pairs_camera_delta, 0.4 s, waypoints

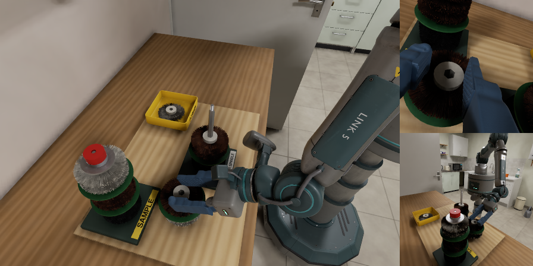R -37 114 527, -83 9 55, 33 -71 62, 43. Camera 1443, 1 -67 -74

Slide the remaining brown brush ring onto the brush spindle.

position x=-2 y=+2 z=+1 rotation rx=+0.0 ry=-0.1 rz=+0.0 grip=-15
